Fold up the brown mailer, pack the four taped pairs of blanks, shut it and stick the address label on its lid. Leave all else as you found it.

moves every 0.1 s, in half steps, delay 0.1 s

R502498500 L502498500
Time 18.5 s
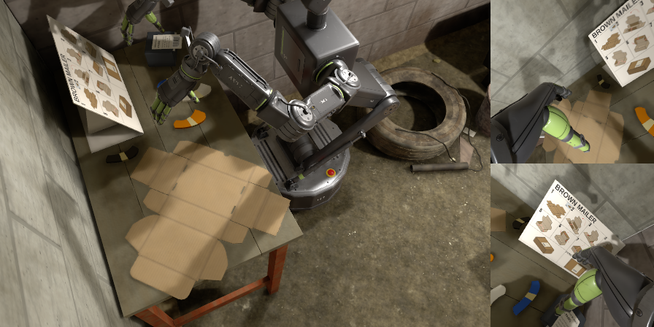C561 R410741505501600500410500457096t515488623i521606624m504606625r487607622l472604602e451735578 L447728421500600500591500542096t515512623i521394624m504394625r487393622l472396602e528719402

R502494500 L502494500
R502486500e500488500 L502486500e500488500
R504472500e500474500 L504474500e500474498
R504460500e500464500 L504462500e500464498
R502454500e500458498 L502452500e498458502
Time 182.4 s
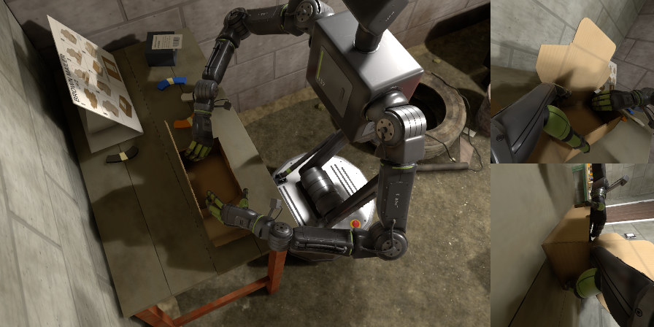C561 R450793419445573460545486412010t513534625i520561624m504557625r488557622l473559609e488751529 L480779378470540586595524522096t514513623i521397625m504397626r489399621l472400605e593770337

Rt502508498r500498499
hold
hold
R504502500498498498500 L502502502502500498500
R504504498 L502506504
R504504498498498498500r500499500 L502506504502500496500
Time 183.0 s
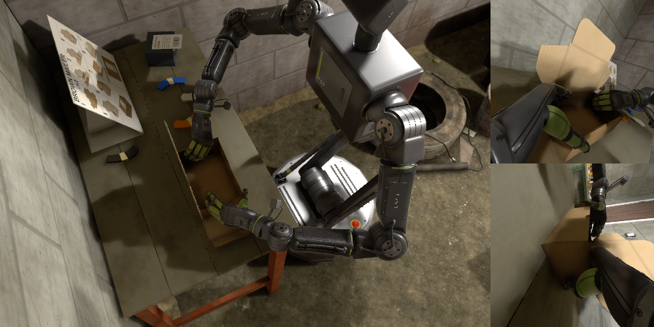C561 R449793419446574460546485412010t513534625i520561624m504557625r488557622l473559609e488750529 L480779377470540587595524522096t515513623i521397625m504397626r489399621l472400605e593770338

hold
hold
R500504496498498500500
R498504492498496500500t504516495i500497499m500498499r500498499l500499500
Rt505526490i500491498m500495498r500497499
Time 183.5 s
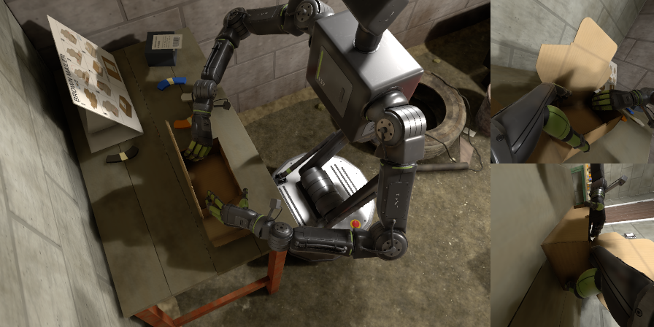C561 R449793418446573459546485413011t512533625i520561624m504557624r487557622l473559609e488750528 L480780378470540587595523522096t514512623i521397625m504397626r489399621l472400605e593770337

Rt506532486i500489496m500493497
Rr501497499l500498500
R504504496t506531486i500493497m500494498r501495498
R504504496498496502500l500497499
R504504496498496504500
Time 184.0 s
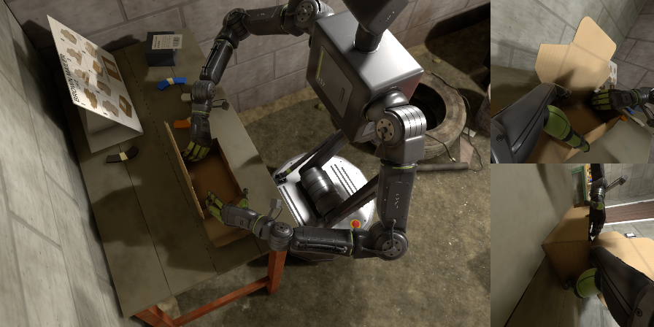C561 R449793418446574459547485413004t512535624i521555622m504555624r488556622l472558610e488750528 L480780378470540587595523522096t514512623i521397625m504397626r490399621l472400605e593770337

R504506496498498506500
R504506498498498508500 L500504502
hold
R504506498496498506500t505531486
R504508498496498506500l501498500
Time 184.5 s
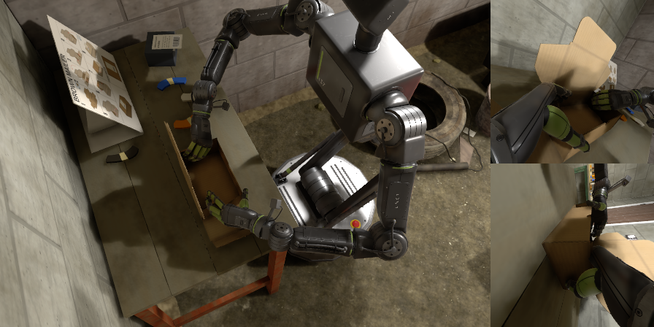C561 R449793418444572460547488413004t513535624i521555623m504555624r488556622l472557609e488751528 L480780378470540587595523522096t514512623i521397625m504397626r490399621l472400605e593770337

hold
hold
R506510498498496512500
R506512500500496520500t504531486
R506516500500496522500m501494497
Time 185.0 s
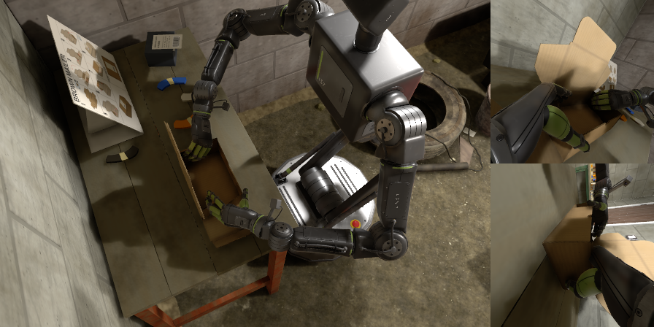C561 R449793418442571460548490413004t514536624i521555623m504555624r488555621l473557609e488751528 L480780378470540587595523522096t514512623i521397625m504397626r490399621l472400605e593770337

R506520500498496522500
R506524502498496522500t503531486r500497499l499500500
R506526502498496522500
R506530504498494522500
R506534504496494522500
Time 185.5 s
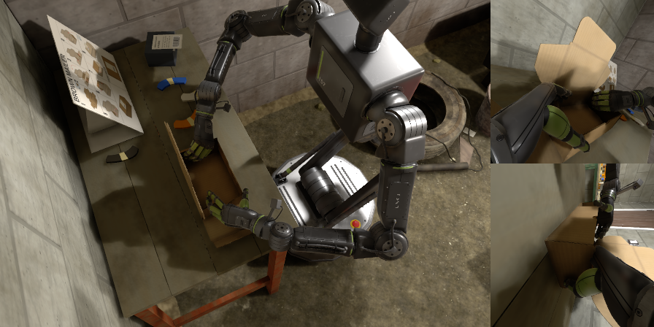C561 R449792418435566462549498413004t517535624i521555623m504554624r488554621l473556609e489753528 L481780378470540587595523522096t515512623i521397625m504397626r490399621l472400605e593770337

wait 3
Rt500527488i499495498m500497498
Rt500525490i499497499m500497499r500499500
Rt500523491i500498499m500498499
R504536506494494518500t499521492
R504538506t499520493i500499500m500498499r500500499
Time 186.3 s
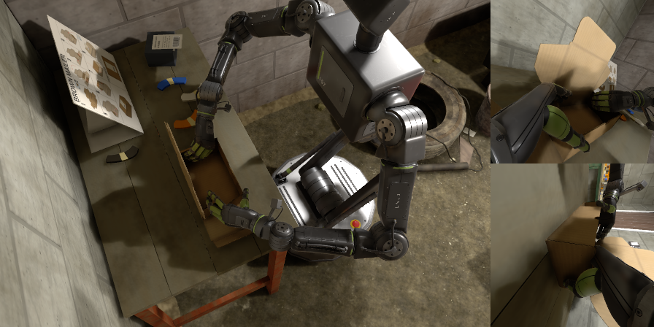C561 R449792418434565462549500413005t518535625i521555623m504554624r487554621l472556609e489753528 L481780378470540587595523522096t515512623i521397625m504397626r490399621l472400605e593770337

R504540506494494518500t499519493m500499499
R504540506494494518500
R504540508494494518500t499519493
Ri500499500
R502542508
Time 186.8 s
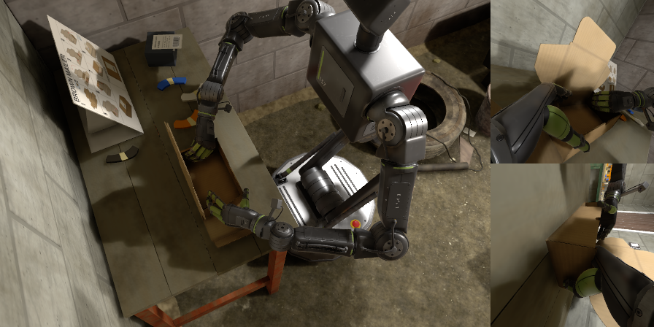C561 R449792418432563463549501413006t518534625i521555623m504554624r487554620l472556609e490754528 L481780378470540587595523522096t515512623i521397625m504397626r490399621l472401605e593770337

Rm500499500
Rt499519494
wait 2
R500536506494494512500t499515495i500501500m500501500r500501501l500501500 L498502500t500499500i500497499m500499499r498500500l500499500
R500532504492496504500t498513495i500503500 L502498500t500504498i500493497m500494497r498493498l500495497
R498524504488496494500t499511496 L502496500t499508496i500486493m500489495r498491498l500492495
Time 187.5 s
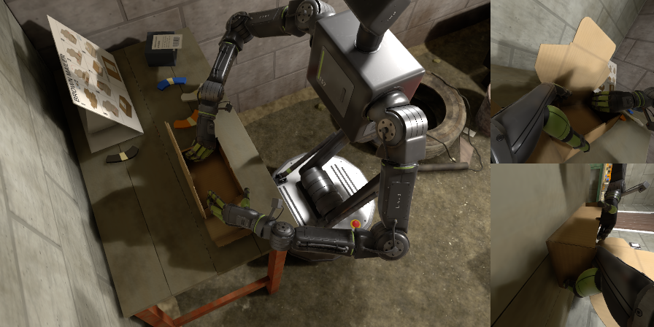C561 R450792418434566463549499413007t516534625i521556624m504555624r487554621l472557609e489754528 L482779378470540587595523522096t515512623i521395624m504395625r489398621l472400605e594770337

R496516502488498484500t500510497i500503501 L504494502t499509495i500489494m500488495r498487495l499488492
R494510502488498480500t502509498 L506494502t500508495i500490494r498488495l500488492
R496504500490498480500t502507498i500502501 L506492502t501504497i500493495r498490496l500490492
R500500500492498488500m500500501 L508490502t501502499r498493497l501493495
Rt503506498 L510490502t501500500r499498499l500497498
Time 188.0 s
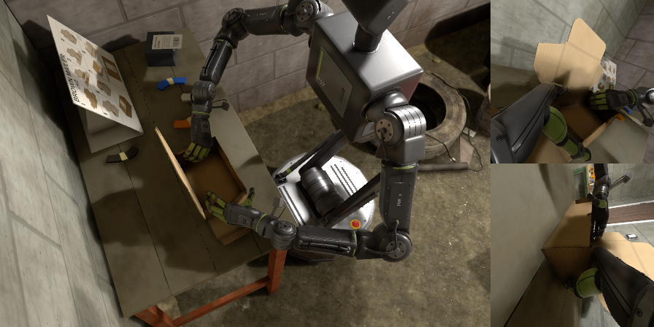C561 R449794418448574459547485413009t513534624i521560625m504556625r487557622l472558610e487749528 L483778378470540587595522522096t515523617i521386620m504384620r487380615l473387596e595768336

R502502500t503506499i500501500 Li501496497r500502501l499499499
Rt502506499m500500499 Li501496497r501503501
Lr501503501
Lt499500500i500496497
Li500496497
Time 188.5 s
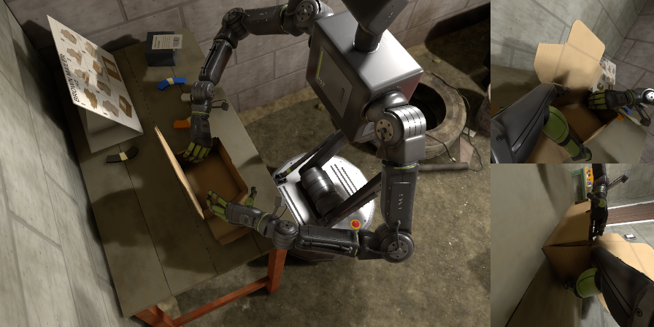C561 R449794418448574458548484414010t513534625i521561625m504557624r487557622l472558610e487750528 L484777378470540587595522522096t515522617i521385620m504384620r488383615l472388597e596768335

Li500496497
Li500496497
Li500496497
Li500496497
L504496502i500496497
Li500496497
Li501496497
Li501496497
Li501496497
R498502498500496500500t503513496i500497499m500498500 Li500497497
R494502492500488500500t504523491i500491497m500495498r501496499l500498499 Li500497497
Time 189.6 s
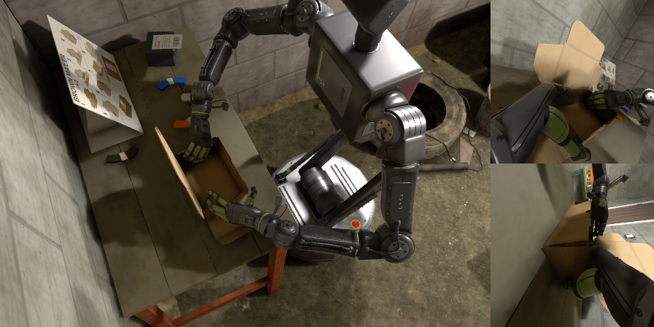C561 R449794418448574457548484414010t513534625i521561625m504557624r487557622l472558610e487750528 L484777378470540587595522522096t515522617i521385620m504384620r488383615l472388597e596768335

R494502490500486502500t505532486i500487495m500493497r501495498l501497499 Li500497497
R498502494498492504500 Li500496497
R500502498498496506500i499492497m501493496r501494498 Li500496497
R502502500498498508500 Li500496497r499500501
R502502502498500508500 Lr498500501l499497498
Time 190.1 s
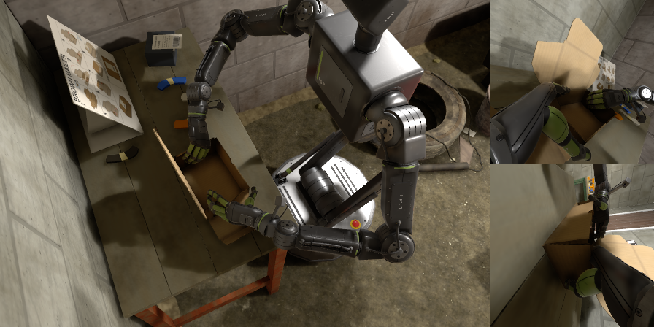C561 R448794416449573455555486417004t514537624i521556623m504556624r488556622l473557609e486750526 L484777378470540587595522522096t515522617i521385620m504384620r489383615l472388597e596768335

R502504502496500508500m500493497
Rm500492497r500494497 Lr498501500
Ll501500500
Ll501501501
hold
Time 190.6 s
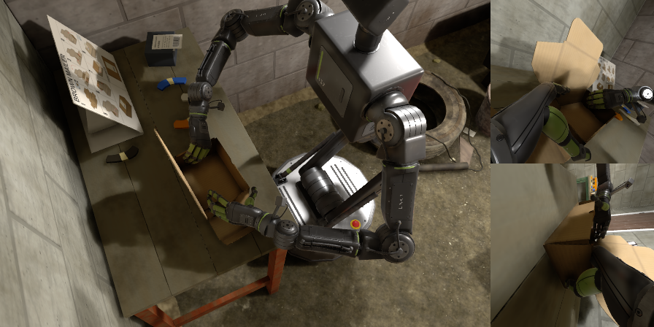C561 R448793416448572455554488417004t515537624i520556623m505556625r487556622l473557609e486749526 L484777378470540587595522522096t515522617i521385620m504384620r488383616l472385595e596768335

hold
R502506502496498510500e504500506
R502508502496498516500t502529486l500499500
R502512502498498518500
R502516502498498520500
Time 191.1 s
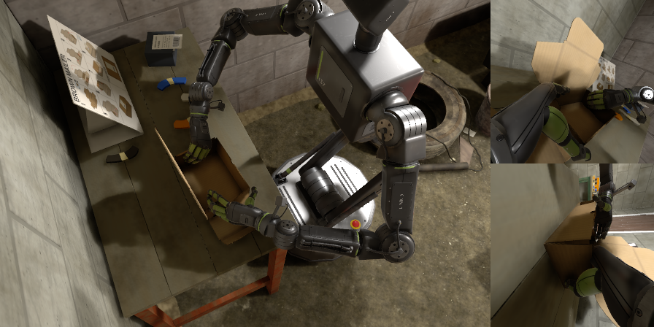C561 R448793416444570456555492417004t515537624i520556623m505556625r487556622l473557609e485748526 L484777378470540587595522522096t515522617i521385620m504384620r487383616l472386595e596768335

R502518502496498520500t504529486m500493496r501496498l500498500 Ll499500500
R502522504496496518500
R500524504496496518500
R500526504494496520500
R502526506
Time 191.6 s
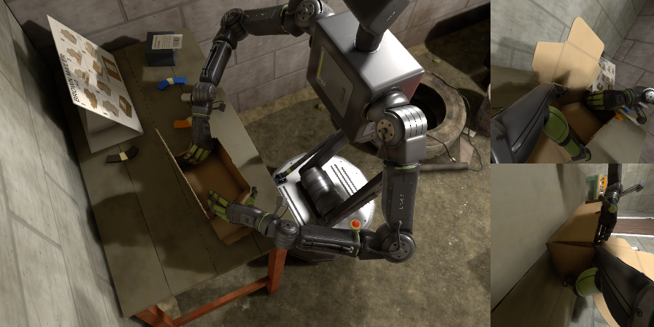C561 R448793416439566457556498417004t518537624i520556623m505556624r488555621l473555609e486749526 L484777378470540587595523522096t515522617i521385620m504384620r488383616l472387596e596768335

Ll500499499
hold
Rl500501500
Rt500527488i500492497 Ll500497497
Rt500524490i500494498m500495498r500498499
Rt499521491i500495498m500496498 Ll499497496
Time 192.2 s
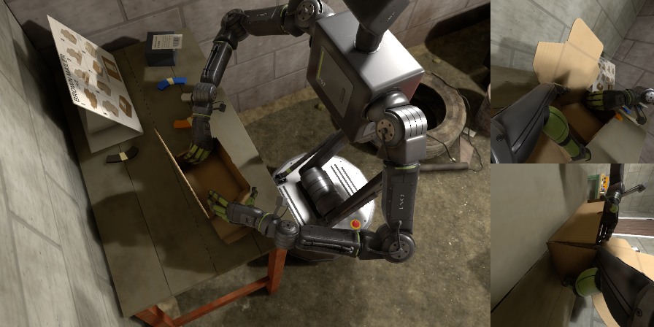C561 R448793416438566457556498417004t519537624i520556624m504556624r488555621l473556609e486749526 L484777378470540587595523522096t515522617i521385620m504384620r488383616l472388597e596768335

Rt499520492i500496498 Ll499497496
R502526506492496514500t499518493r500499500 Ll499496495
R502526506492494516500i500497499m500496499 Lr498500500l499496495
R504528506492494516500t498517494 Ll499497496
Rt498516494r500498499 Ll499497496
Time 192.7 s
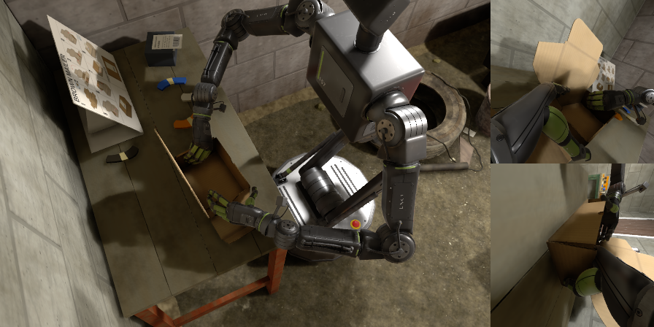C561 R448793416437565457556499417004t519537624i521557624m504556625r488555622l473556609e486750526 L484777378470540587595523522096t515522617i521385620m504384620r488383616l472386595e596768335

R504530506492494514500i500497499m500497498 Ll498496495
Ll498496495
R502530508492494514500t498516494 Ll498495494
Ll498495494
Rt498515494
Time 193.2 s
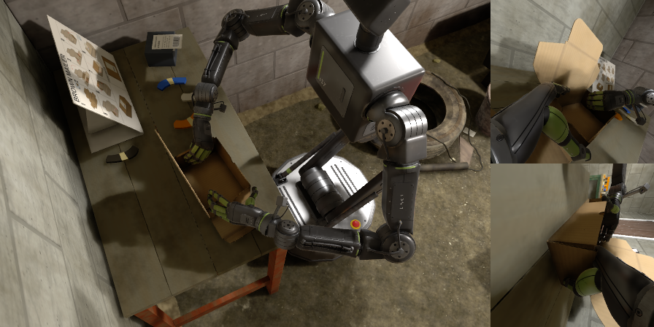C561 R448793416437565457556500417005t519537624i521557624m504556625r487555621l473556609e486750526 L484777378470540587595523522096t515522617i521385620m504384620r488383616l471383593e596768335

Ll500501500
Ll501503503
Ll501501501
R502530506
Ll500501500
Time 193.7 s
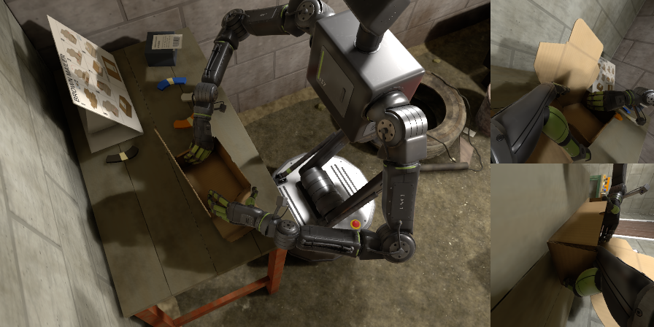C561 R448793416437564457556500417005t519537624i521557624m504556625r487555621l473556609e486750527 L484777378470540587595523522096t515522617i521385620m504384620r488383616l471384594e596768335

hold
Ll501502502
Ll501502502
hold
R502528506492496508500t498519493i499496499m500496499 L496494502
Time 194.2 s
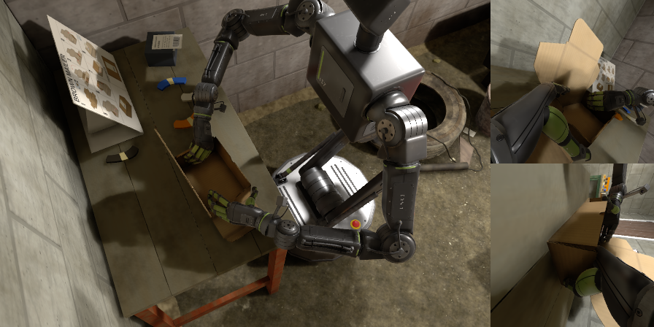C561 R448793416437564457556500417005t519537624i521557624m504556625r487555621l473556609e486750527 L484777378470540587595523522096t515522617i521385620m504384620r488383616l472387596e596768335

R502522504492498502500m500496498 L498486502r498500501
R502518504492498496500 L498488502
R502514502492498494500 L498494500
R502512500492500498500 L498498500
R502512498494506502500t502519492 Ll500499499
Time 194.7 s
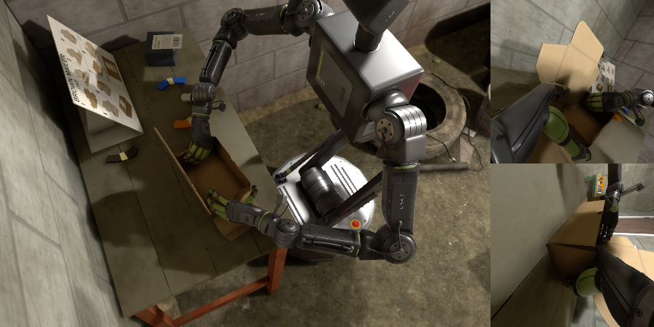C561 R448793416441568456555494417005t516537624i520557624m504556625r487556621l473556609e486749527 L484775378470540587595522522096t515522617i521385620m504384620r486383616l472388596e596767334

R504512496496508504500
R504510494496508504500e508514498 Lr500500499l499499499
R506510494496510502500e508516498 Lr501500499
R504510494498510502500t503519493
R504510496498508502500 Lr501500500
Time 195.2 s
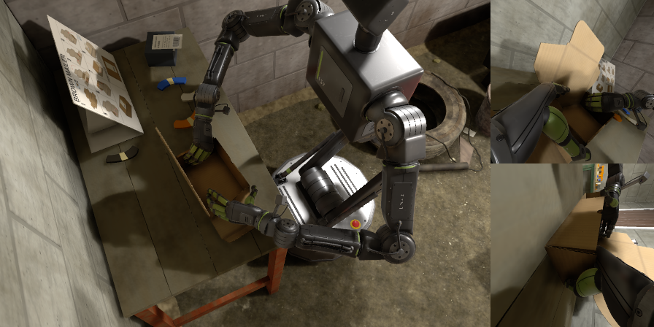C561 R448794415437567461547493412005t515537624i520557624m504557625r487557622l473557609e487752526 L484775378470540587595522522096t515522617i521385620m504384620r487383616l471386595e596767334

R502510500 Ll501500500
Rt504519493
hold
Rt504520492 Lt500499501i500501500m500503502r500503502l500502502
Rt504522491i500495498 L504482500496504500500t500489506i500514505m500512505r500512506l500510508
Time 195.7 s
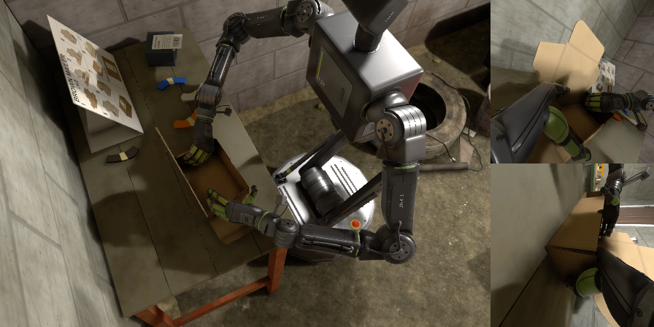C561 R449794415436567462546493412005t516537624i520557624m504557625r487557622l473557609e488753526 L484775378470540587595522522096t515522617i521386620m504384620r487384616l472386595e596767334

Rm500495498 L508462500488510500500m500513505r500512506
R504510502500502504500l499499500 L506464500478516500500t501489505m500512504r500512504l500509506
R506510504502504504500t505522491 L502478502472520500500t501498501m500498500r500507501l500505503
R508510504502506504500r501496498 L498488504470522502500t500492502i500502500m500499500
R510508506502506504500 L496492504468524502500t500497501i501497499m500503500l500501501
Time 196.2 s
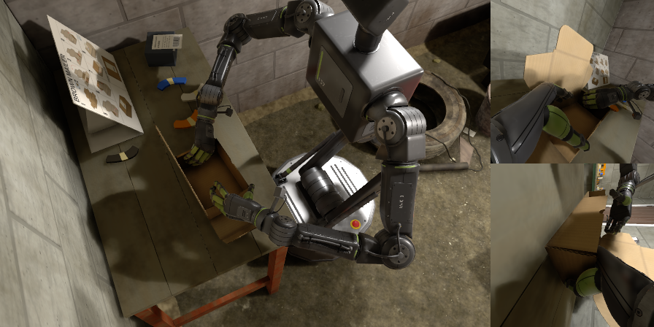C561 R449794415434566464544495411004t516537624i520557624m503557625r487557622l472556609e489755526 L485769378483557580597525503096t515510624i520404627m504394625r487399622l472399604e591760328

R510508506502504504500l501500500 L496492506468524500500t500497501
R508508506504504504500 L496492506468522500500t500493502m500503501
R508508506504506504500 L494492508468522500500t500499500i500492498m500502500l500499500
R510508508502506504500 L494494508470522500500t500498500i500494498
R510508508502506504500 L496494508470522500500t500492501i500499500m500504500
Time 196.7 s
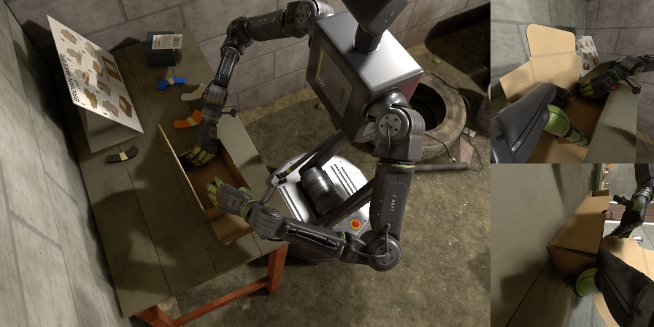C561 R451794416431566469541499409004t516538624i520557624m503557625r488556621l473556609e491758526 L484768379499578562594521475090t515505625i521400626m504400625r487400622l472400605e579754326

R508508506504506504500 L496494508468522502500t500482503i500507502m500506501l501500500
R506508506504506504500m501494498r500498499 L496494508468522502500t500504499i500501500m500499500l500499500
R508508508504506504500 L496494506470522500500i500498499
L496494506468522500500
R504512504 L498494506468522500500i500498499
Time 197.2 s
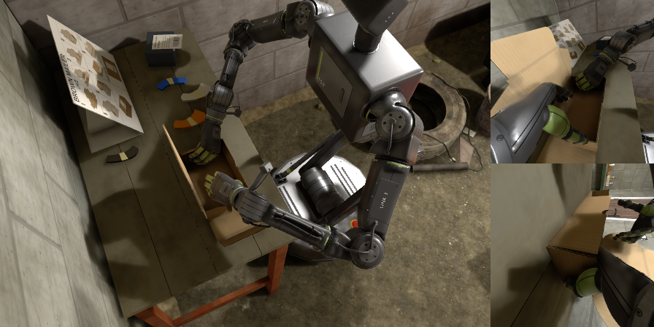C561 R453794417429565474537504407004t516538624i520557624m504557625r487557621l473556609e493760525 L483768380509593535586510451089t515505625i521401626m504400625r487400622l473401605e567748326

L502492492476522510500
L510492472488520524500
R502512504 L522494444498518530500
L531494420502518532500e576496475
L531496414502518534500
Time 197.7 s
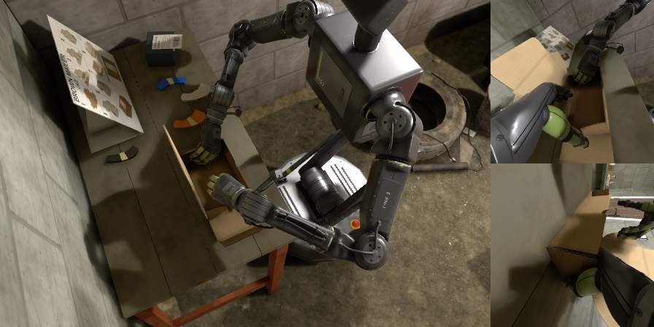C561 R453794417429565474537503407004t516538624i520557624m504557625r487557621l473556609e493760525 L487767368494597524573520434091t515506625i521400625m504400625r487399622l472401605e575746322

Rt506521491 L527498418502520532500
L521504430508524526500
L514510442514526520500
L510516452518528516500
L508520458520528516500
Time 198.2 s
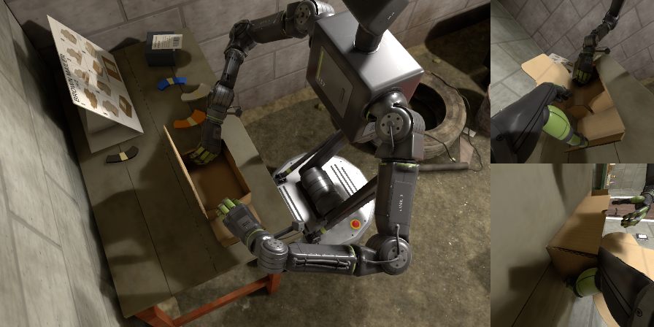C561 R453794417429565474537504407004t516538624i520557624m504557625r487557621l473556609e493760525 L491768350478590537550543424091t515506625i521400625m504400625r487399622l472401605e583749322

L506514474514520512500
L502506492
L500498500500502500500
hold
Rt506520492 L500500504
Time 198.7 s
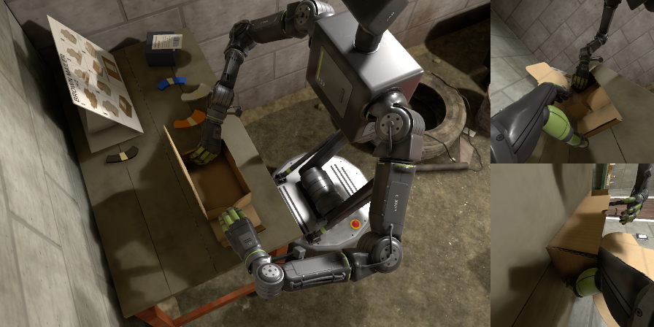C561 R453794417429565474537504407004t516538624i520557624m504557625r487557621l473556609e493760525 L492770346477586545540550423091t515506625i521400625m504400625r487399622l472401605e580751324

R500512504500500502500t506519492i500495498 L502532506502500500500
R500512504502500504500t506518493i500496498 L504576512506498502500
R500512504504500504500i500496499m500495498 L496590528506496504500
R502514504504500504500t506517494r500498499 L482576548504498504500
R500514504504502504500i500497499 L478546550500500500500
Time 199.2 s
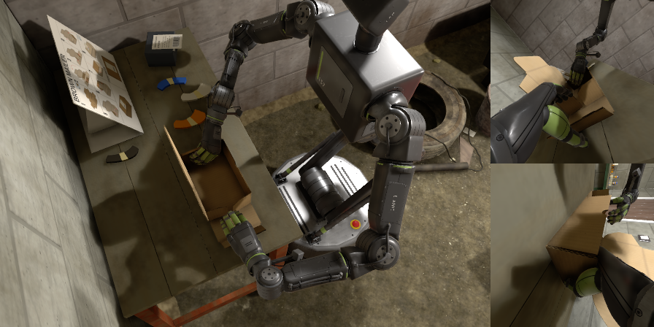C561 R453794417428565476537507408005t517538624i520558624m504557625r487557621l473556609e493760524 L490787352474584548540554426091t515506625i521400625m504400625r487399622l472401605e580759329

R500514504504502504500t505516494 L482520540e488508508
L488506530496500498500
R500512504502500502500 L492506524
L494496518506500504500t500498500
L498480510514500506500
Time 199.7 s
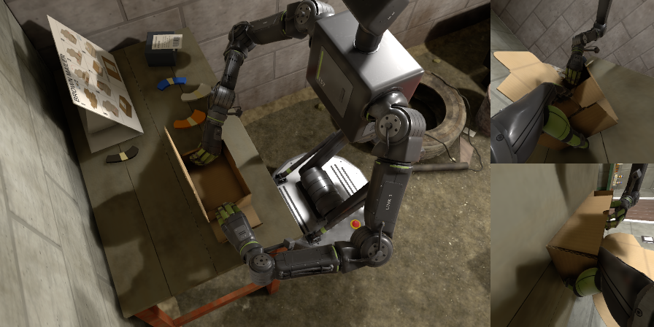C561 R453794417427565477537509408005t518538624i520558624m504557625r487557621l473556609e492760523 L487789359475584547540554426094t515509624i521400625m504400625r487400622l472401605e578760331

L500464504520500510500
L500450502526500514500t501494501
L500448504530500516500
L498452510530500516500t501491502
L496456514530500516500t501491503
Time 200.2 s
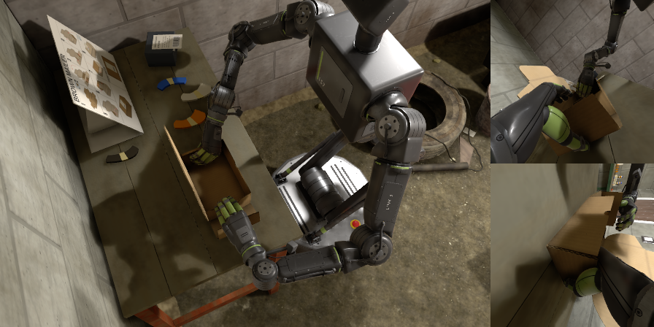C561 R453794417427565477537509408005t518538624i520558624m504557625r487557621l473556609e492760523 L486777360465568565533573440095t515510623i521400625m504400625r487400622l472401605e579763333

L494458518530500516500t501491503
Rt503515494r501499500 L492464522528502514500t501491502
L490472526524502512500t501492502
L488478528518500508500e492512516
L488482528
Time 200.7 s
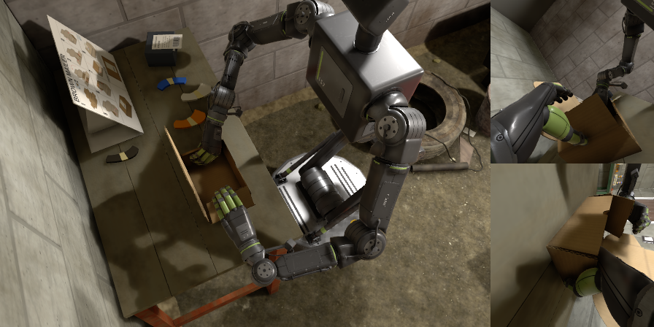C561 R453794417427565477537509408005t518538624i520558624m504557625r488557621l473556609e492760523 L484768366459548577523588458087t515502626i521400625m504400625r487400622l472401605e576768338

L490486526t500499500
L490490524
R500512504 L498498506t500501499
L510506482498500500500t500502499
L516514468494500498500t500503499
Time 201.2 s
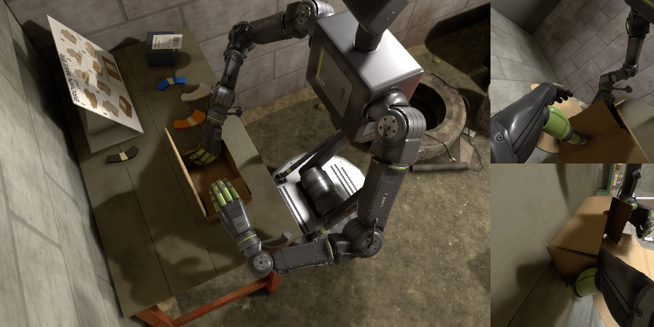C561 R453794417427565477537509408005t518538624i520558624m504557625r488557621l473556609e492760523 L483767368459548577523588458087t515501625i521400625m504400625r487400622l472401605e576768338

L516520468490500494500t500504499
L514522474486500492500t500505499
L512522480484500492500t500505499
L508520480482500492500
L508520482478500488500
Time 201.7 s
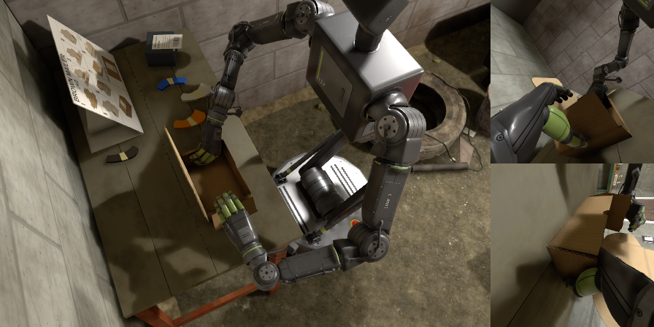C561 R453794417427565477537509408005t518538624i520558624m504557625r488557621l473556609e492760523 L486773360463561570529580447092t515507624i521400625m504400625r487400622l472401605e578765334

Rm501494497 L508520486476500488500t500500501
L506520490476500488500
L504514494484500490500t500499500e502482484
hold
L500500500498500500500t500499500
